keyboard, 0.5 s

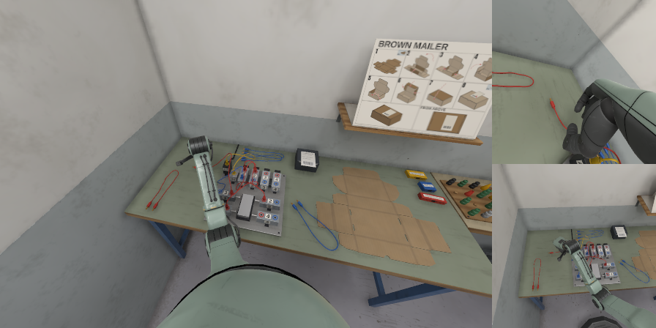R -221 636 632, 9 99 14, -42 -9 90, 16, tips 22 32 129, 23 81 130, 8 53 90, -13 49 80. Base. Head 7 46. Camera 755, 0 72 70, 100 0 0

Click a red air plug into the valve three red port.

> a52 f43 w44 k7 e18 j8
